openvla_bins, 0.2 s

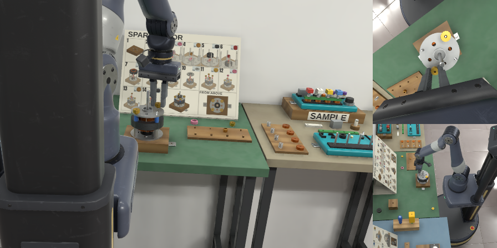R -81 -63 1098, -7 92 38, -97 -15 18, 18. Base. Camera 491, 7 -92 -38

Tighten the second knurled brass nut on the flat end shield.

128 128 128 128 127 128 76 128 128 128
